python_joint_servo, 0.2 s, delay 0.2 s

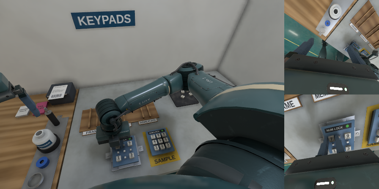R joints 68 41 -92 121 -112 85 107, 346 -125 46, 0 0 -100, -43 -90 0, 23. L joints 100 29 -85 97 -80 99 -111, 452 95 273, 0 0 -100, 0 -100 0, 110. Torso joints 385. Base. Head -39 42. Camera 94 -52 540, 58 -46 -67, -62 -78 0
right.servo_j([1.191, 0.714, -1.598, 2.104, -1.963, 1.479, 1.860])
right.gripper.move(0.023)
left.servo_j([1.744, 0.509, -1.476, 1.685, -1.398, 1.730, -1.945])
left.gripper.move(0.110)
torso.move(0.385)
base.move(0.000, 0.000, 0.000)
head.move(-0.674, 0.734)

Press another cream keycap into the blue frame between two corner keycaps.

right.servo_j([1.210, 0.772, -1.566, 2.138, -1.927, 1.499, 1.883])
left.servo_j([1.743, 0.508, -1.477, 1.685, -1.399, 1.729, -1.944])
